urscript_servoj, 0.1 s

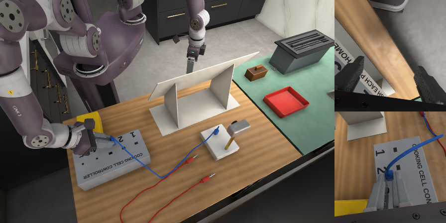R joints 79 30 26 111 -135 -48 -164, 223 -408 125, 45 46 -76, 69 -72 -2, 14. L joints -15 24 26 105 0 25 15, 403 94 124, 0 0 -100, 0 100 0, 94. Torso joints 733. Base. Camera 512 -635 720, -18 57 -80, 95 32 1
servoj([1.3816, 0.5315, 0.4493, 1.9350, -2.3497, -0.8450, -2.8624]) # right
rq_move(217) # right
servoj([-0.2668, 0.4149, 0.4541, 1.8313, 0.0010, 0.4422, 0.2659]) # left
rq_move(0) # left
set_torso([0.733])
set_base([0.000, 0.000, 0.0000])

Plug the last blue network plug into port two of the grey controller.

servoj([1.3489, 0.5302, 0.4548, 1.9338, -2.3176, -0.8330, -2.8565]) # right
rq_move(255) # right
set_base([0.000, 0.000, -0.0002])
